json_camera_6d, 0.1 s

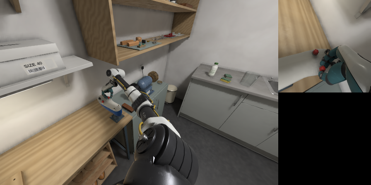R -251 37 802, -1 81 59, -100 5 -8, 15, tips 15 31 124, 23 61 125, 6 61 126, -10 40 66, -21 39 59. Base. Camera 1535, 1 -80 -60
{"arm": {"position": [-0.251, 0.037, 0.802], "rotation": [0.094, 0.591, -0.801, -0.995, 0.049, -0.081], "gripper": 0.015, "thumb": [0.015, 0.031, 0.124], "index": [0.023, 0.061, 0.125], "middle": [0.006, 0.061, 0.126], "ring": [-0.010, 0.040, 0.066], "little": [-0.021, 0.039, 0.059]}, "base": [0.000, 0.000, 0.000]}

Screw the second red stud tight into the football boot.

{"arm": {"position": [-0.251, 0.037, 0.803], "rotation": [-0.071, 0.597, -0.799, -0.997, -0.049, 0.052], "gripper": 0.012, "thumb": [0.015, 0.030, 0.124], "index": [0.023, 0.057, 0.125], "middle": [0.006, 0.055, 0.126], "ring": [-0.010, 0.040, 0.066], "little": [-0.021, 0.039, 0.059]}, "base": [0.000, 0.000, 0.000]}
